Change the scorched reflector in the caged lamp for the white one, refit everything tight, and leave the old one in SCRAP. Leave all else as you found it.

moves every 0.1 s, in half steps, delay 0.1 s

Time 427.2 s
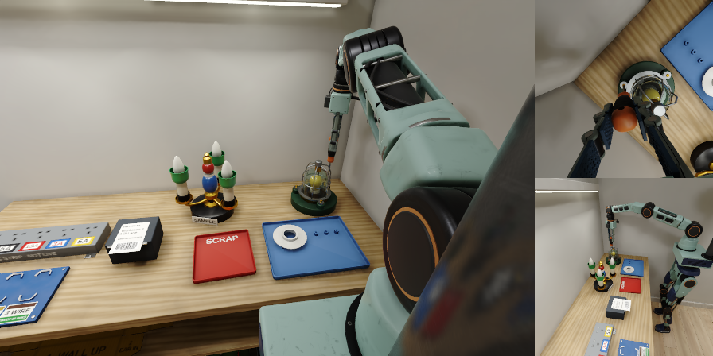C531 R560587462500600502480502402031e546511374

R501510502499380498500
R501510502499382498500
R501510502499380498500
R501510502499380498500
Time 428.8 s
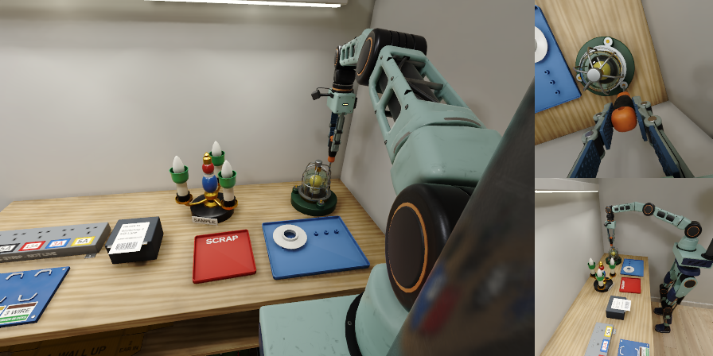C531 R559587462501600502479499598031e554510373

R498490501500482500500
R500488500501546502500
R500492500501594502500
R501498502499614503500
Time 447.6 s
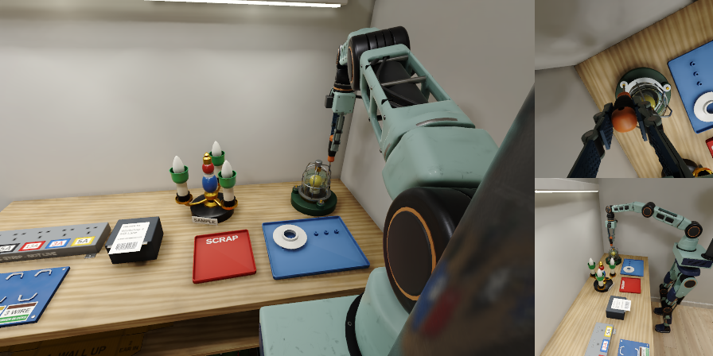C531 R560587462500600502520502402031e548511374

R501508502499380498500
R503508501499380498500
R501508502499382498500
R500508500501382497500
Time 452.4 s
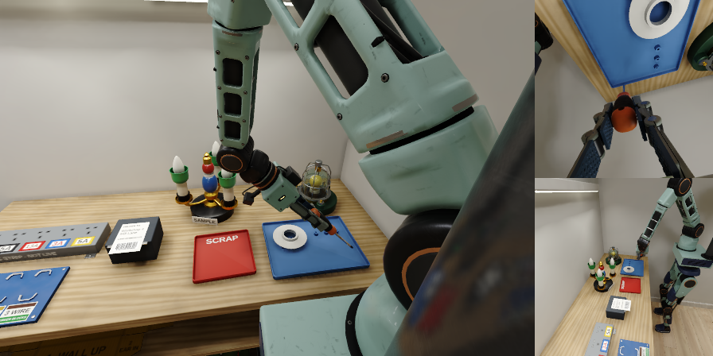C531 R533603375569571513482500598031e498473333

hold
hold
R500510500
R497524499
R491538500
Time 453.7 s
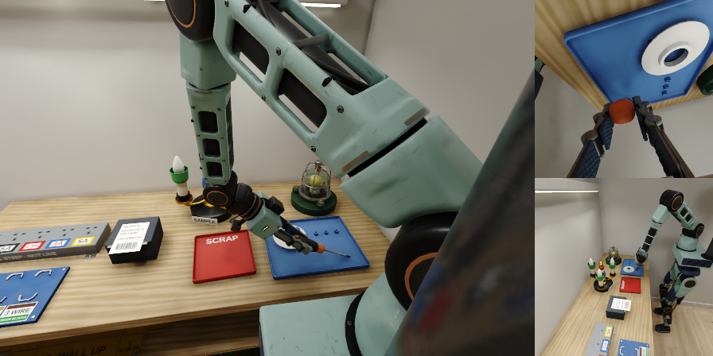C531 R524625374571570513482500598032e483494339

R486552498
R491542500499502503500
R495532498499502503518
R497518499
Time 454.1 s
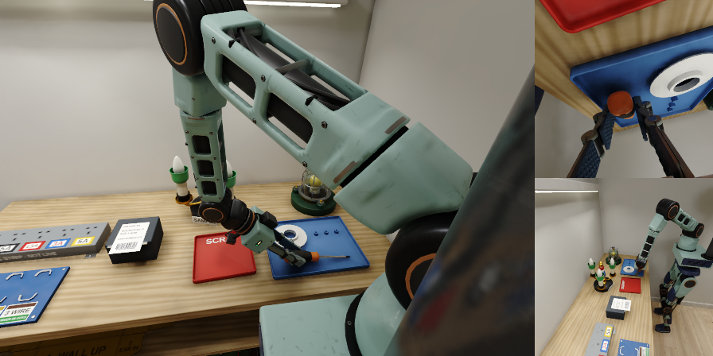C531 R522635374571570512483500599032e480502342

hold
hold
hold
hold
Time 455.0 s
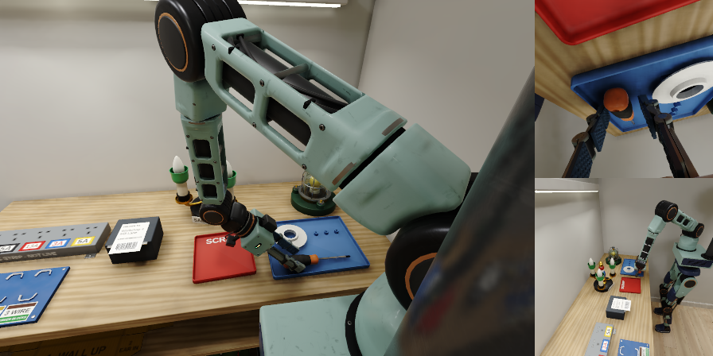C531 R521636374570571512483500599050e480502342

R480428505499498503472
R491414519498494505500
R509408535494492507500
R521408550493490510500
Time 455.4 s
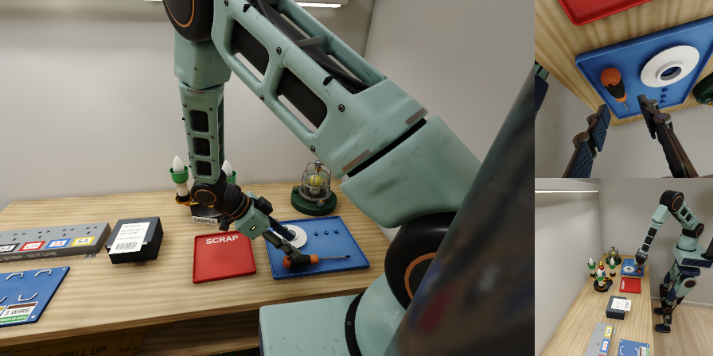C531 R518619376567573513480501598039e490484337

R527410554493490510500
R528412553493490510500
R529410555493488510500
R530412557494488511500
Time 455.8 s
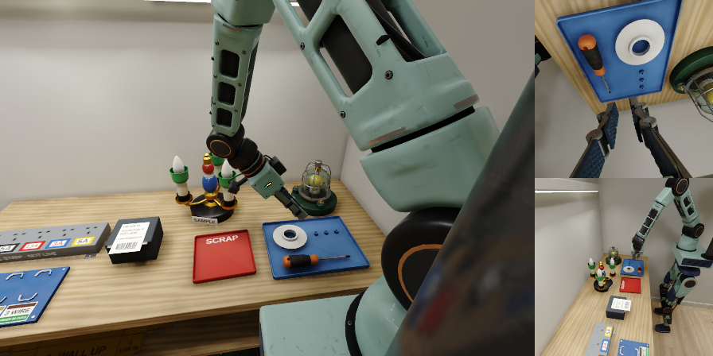C531 R523601386561578514473504596022e503472335

R529418559494488511500
R534430570492486512500
R541448580490484516500
R545470589489480518500
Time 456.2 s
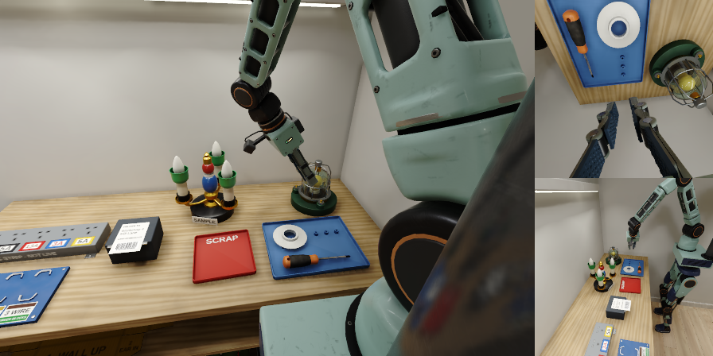C531 R529583400551585515463506593022e519462332

R547486593489480518500
R548496595489480518500
R548500597491478519500
R551502598491478519500
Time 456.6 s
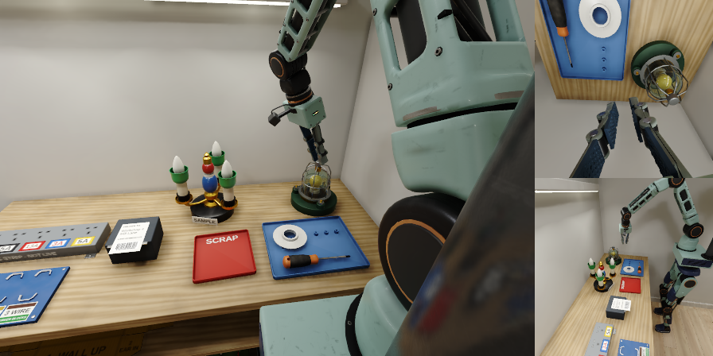C531 R539579420537592513450508586022e530465340

R551500598489478520500
R546502596489480520500
R546502596489480520500
R541508585490480518500
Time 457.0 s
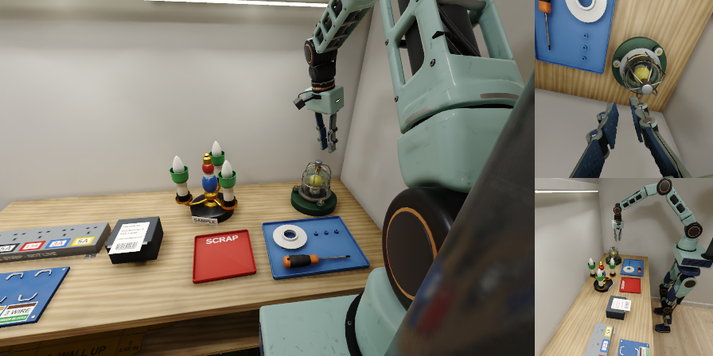C531 R551579444518598508435506575022e547482359

R537514577494482516500
R532532565495486513500
R526560552497488512500
R516586535498490510500
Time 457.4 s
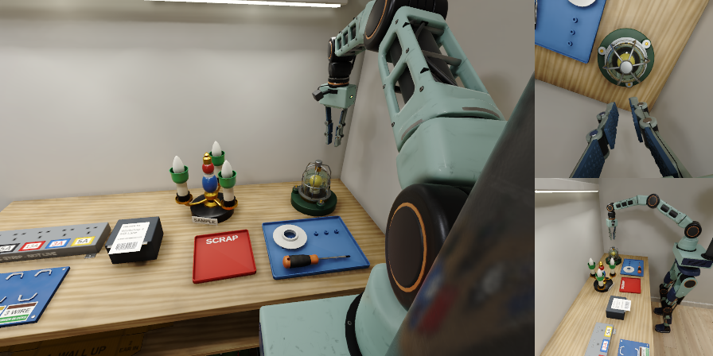C531 R559584459506600502425503567022e554506372

R508600518498494505500
R501604508499496503500
R497604503
R498594501501498502500
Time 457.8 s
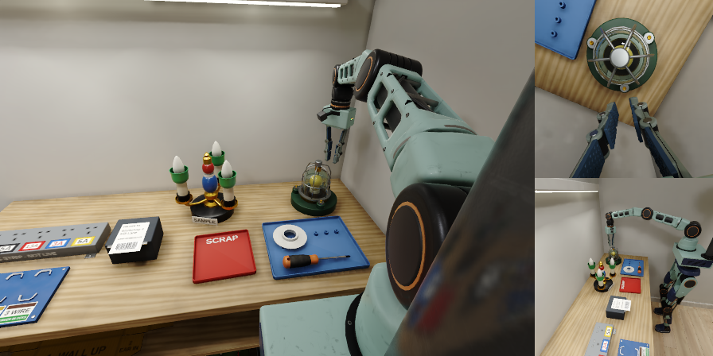C531 R560603463501600500422501563022e555521376

R499574503
R501552502
R500536500500500500500
R500520500
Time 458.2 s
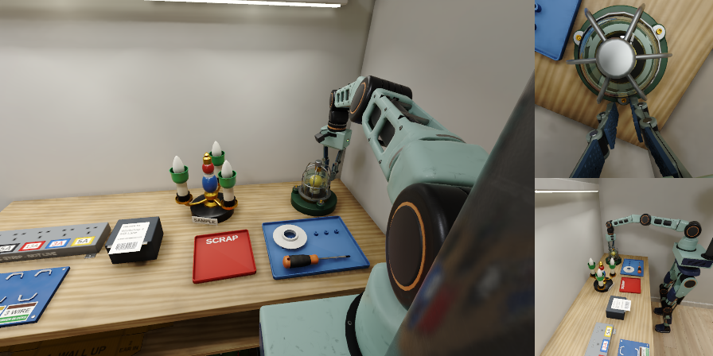C531 R560620463500600500422500562022e555531377

R500510500
hold
hold
R501500502
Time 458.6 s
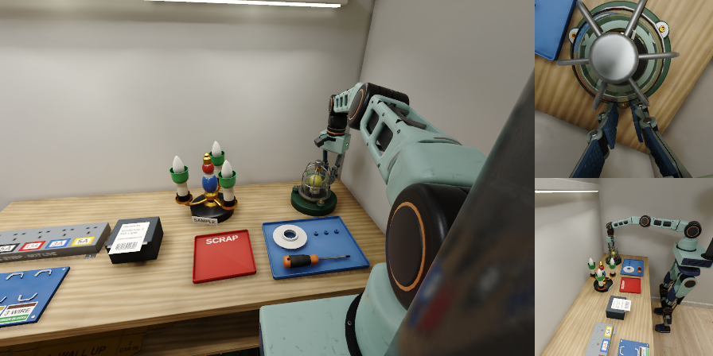C531 R560623463500600500422500562022e555533377

hold
hold
hold
R500502500
R497506499
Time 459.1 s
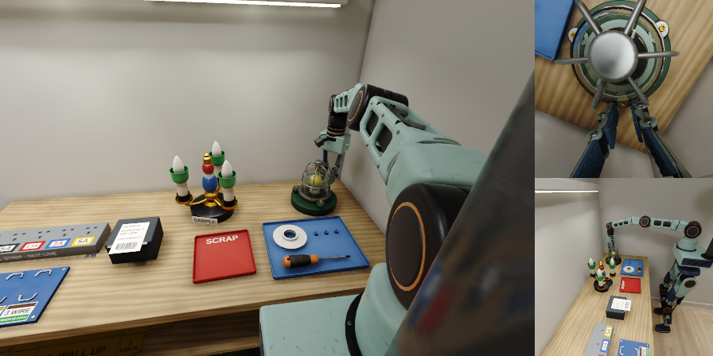C531 R560623463500600500422500562022e555534377

R497510499
R500512500
R500512500
R500510500
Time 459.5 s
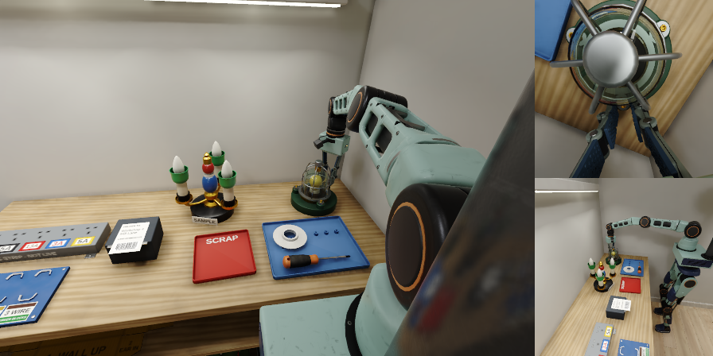C531 R560626463500600500422500562022e554536377

hold
hold
R500500500500498500478
hold
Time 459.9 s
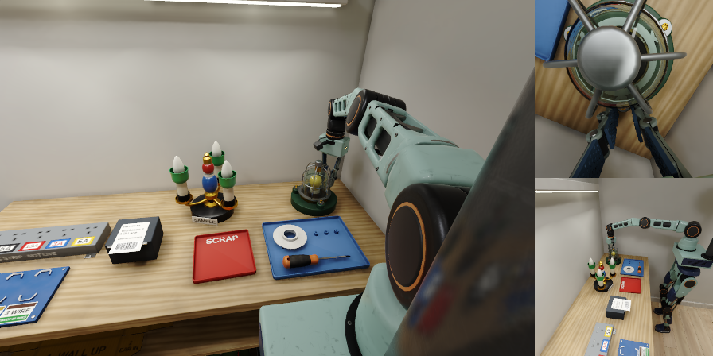C531 R560627463500600500422500562022e554537377

R500500500500500500500
hold
hold
hold
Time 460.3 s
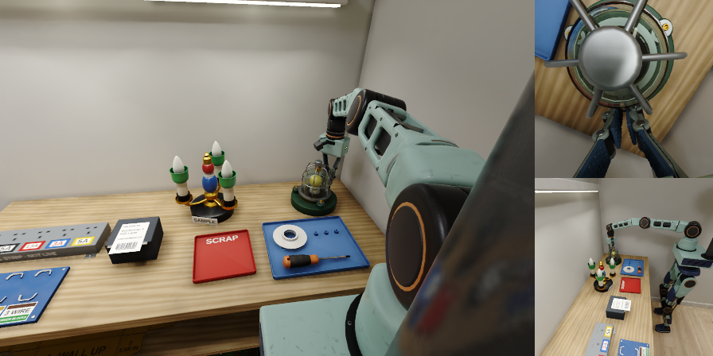C531 R560627463500600500422500562008e554537377

hold
R500496500
R500490500
R500488500
R500488500
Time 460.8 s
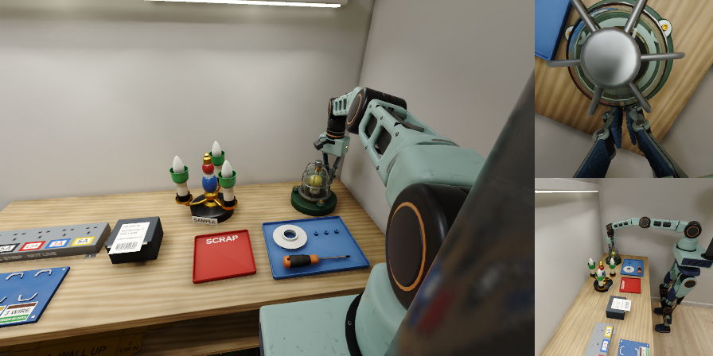C531 R560626463500600500422500562008e554536377

R500490500
R500488500
hold
hold
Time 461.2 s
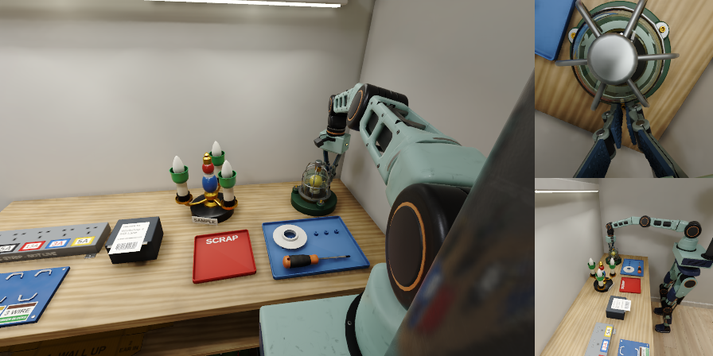C531 R560623463500600500422500562008e555534377

hold
hold
R500486500
R500468500
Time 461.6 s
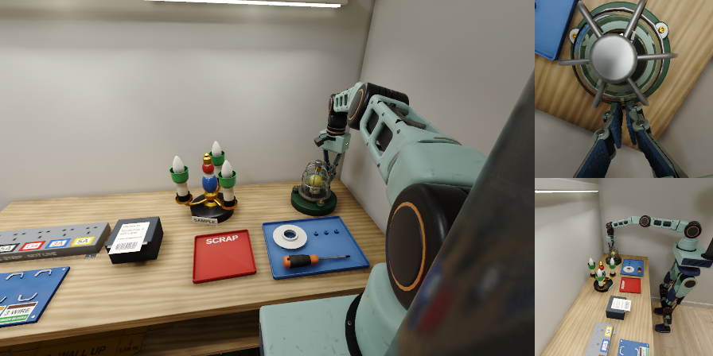C531 R560622463500600500422500562008e555533377

R500440500
R499418498
R499400494
R499396483
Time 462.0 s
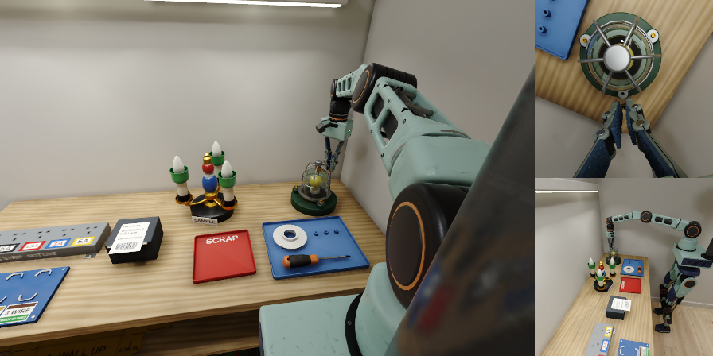C531 R560605463500600501422500562008e555521376

R498412461
R497434440
R495460417
R493484398
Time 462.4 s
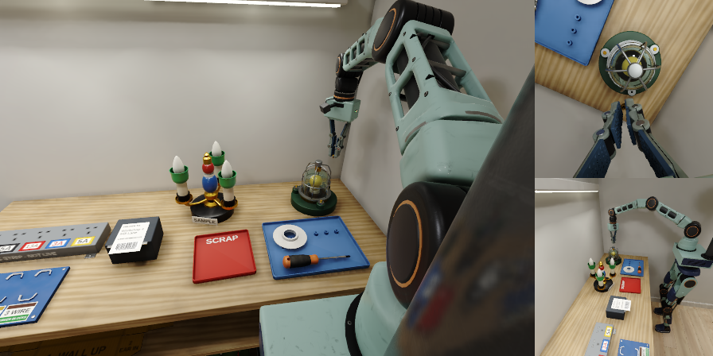C531 R560591453500600501422500562008e558501369

R494502386
R494510384
R492530391
R495552401
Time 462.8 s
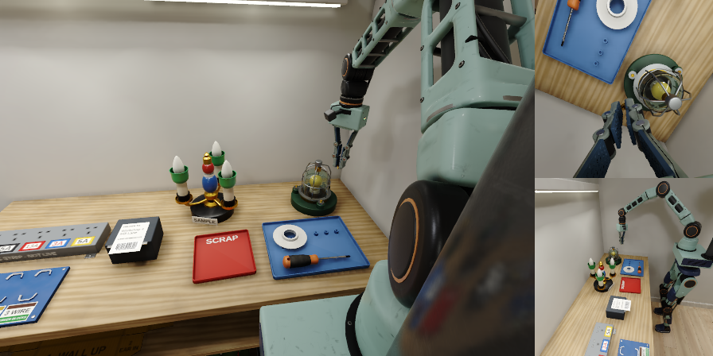C531 R558592426500600501422499562008e560475351

R496576418
R497590435
R496598447e497522523
R496600452e496530530
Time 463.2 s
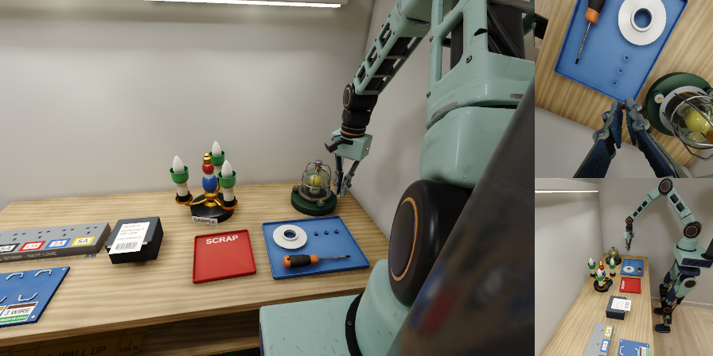C531 R558611411500600500422500562008e561476351

R499590459e498532529
R498574466
R499554478
R500534491
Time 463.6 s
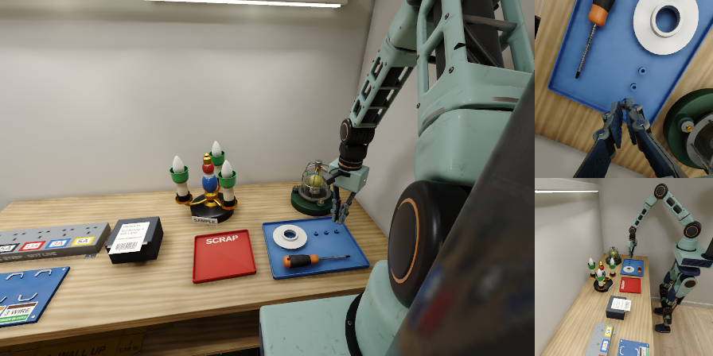C531 R557626404500600500422500562008e560481356

R499516498
R500508500
R500502500
hold
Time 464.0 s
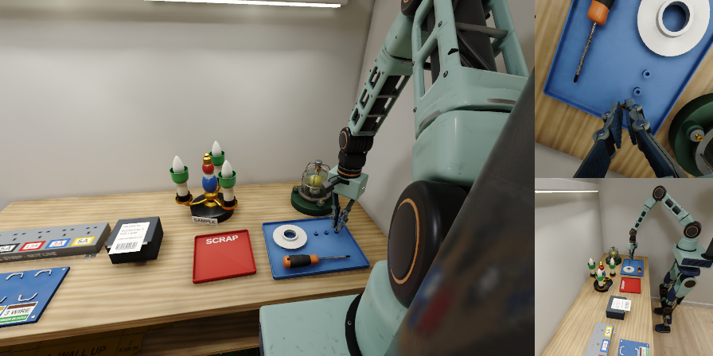C531 R557630403500600500422500562008e560484358

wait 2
R502502504
R503504507
R504506509
R504506509
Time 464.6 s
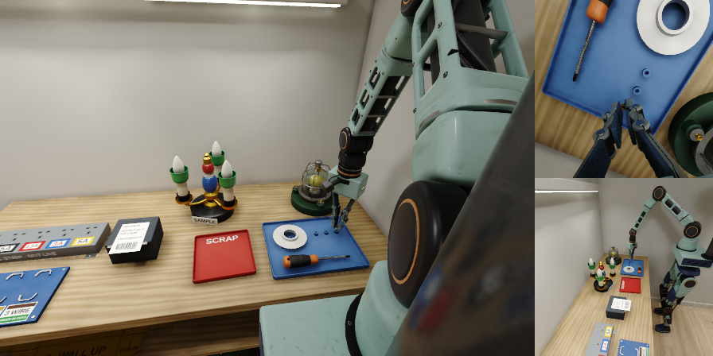C531 R558631404500600500422500562008e561485359

R504506509
R504504509
R506504508
R506504508
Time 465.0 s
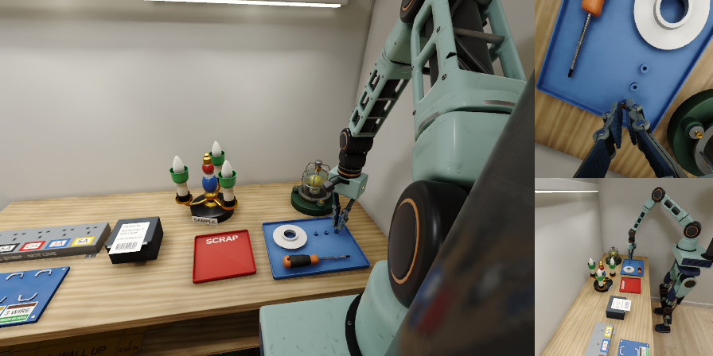C531 R559632406500600500422500562008e561487360

R504506509
R502506505
R500508500
R499508498
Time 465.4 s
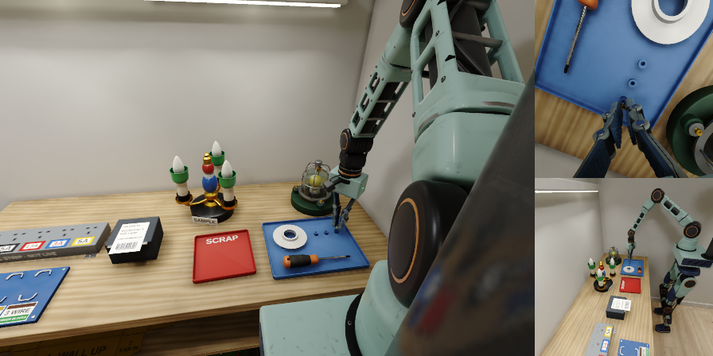C531 R559633408500600500422500562008e562488361

R497508499
R500508500
R500508500
R500508500
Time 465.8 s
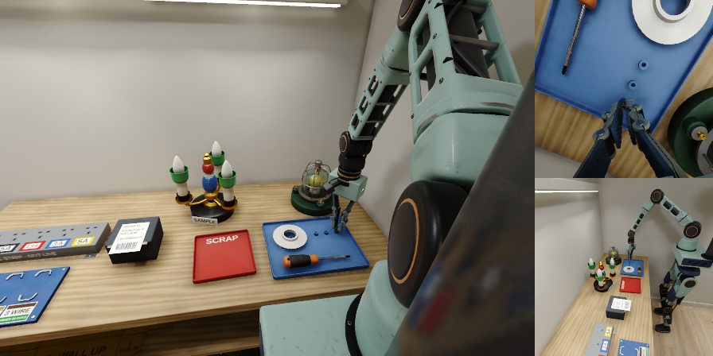C531 R559635408500600500422500562008e562489362

R500508500
R500508500
R500508500
R500506500
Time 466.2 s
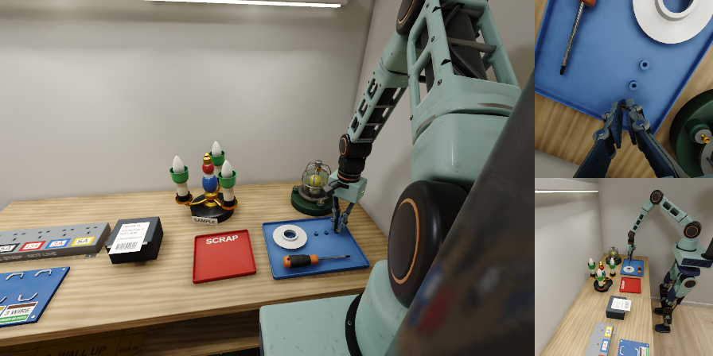C531 R559636408500600500422500562008e562491363

R500500500
hold
hold
hold
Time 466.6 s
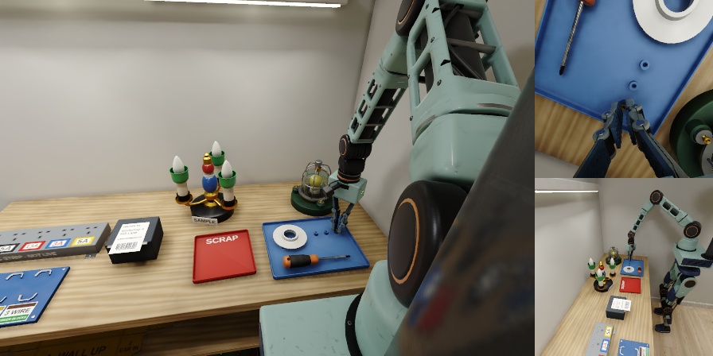C531 R559636408500600500422500562008e562491363

hold
hold
R498500501500500500514
hold
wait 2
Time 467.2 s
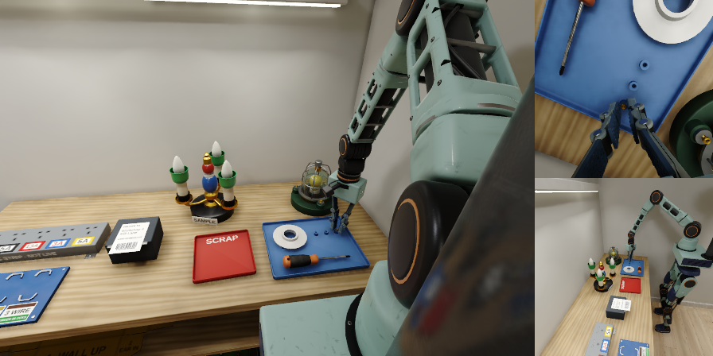C531 R559636408500600500422500562020e562491363

R500498500
R500488500
R500478500500502500500
R498468505500512500500
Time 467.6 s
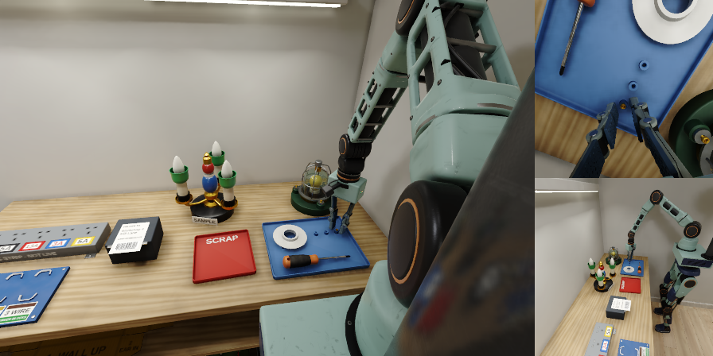C531 R559636408500600500422500562022e562490362

R495466509500524500500
R494470516500544500500
R491476524500562500500
R491480528500570500500
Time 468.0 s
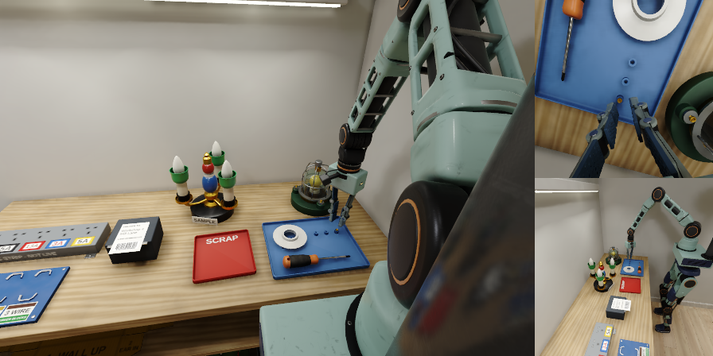C531 R558629410500600500435500576022e559486360

R487480530500576500500
R487478530501578502500
R488480527500576500500
R489482529500578500500
